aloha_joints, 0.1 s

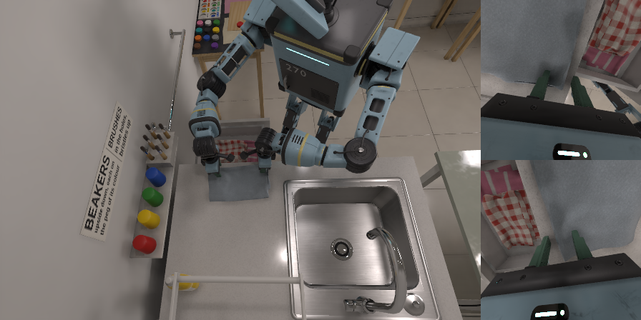R joints 79 17 -61 65 63 -97 -87, 571 -135 928, -4 5 -100, 79 61 0, 42. L joints 93 17 -94 95 76 -78 27, 451 12 929, 7 -9 -99, -78 -62 0, 42. Torso joints 493. Base. Camera 837 322 1975, -30 -34 -89, -59 80 -11
[1.619, 0.304, -1.633, 1.652, 1.333, -1.366, 0.471, 0.38, 1.372, 0.292, -1.067, 1.131, 1.099, -1.695, -1.526, 0.38, 0.493, 0.000, 0.000, 0.000]

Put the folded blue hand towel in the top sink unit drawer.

[1.612, 0.302, -1.636, 1.647, 1.327, -1.361, 0.469, 0.38, 1.367, 0.290, -1.069, 1.125, 1.096, -1.688, -1.529, 0.38, 0.493, 0.000, 0.000, 0.000]
